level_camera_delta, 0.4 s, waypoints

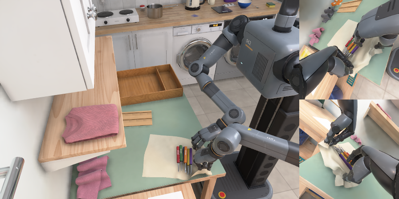R 215 832 616, -23 97 -6, -94 -24 -26, 40, tips 16 19 123, 26 75 125, 6 75 125, -15 75 121. L 209 814 507, 25 96 -10, 89 -27 -36, 0, tips 14 -39 124, 24 -49 125, 6 -51 127, -14 -42 56. Base. Camera 1699, -3 64 77, 100 5 0

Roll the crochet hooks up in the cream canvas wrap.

R501513499500500500500t500500500i500500500m500500500r500500500 L500500500500501500500t504480493i499510496m500511494r500500501 B500500500
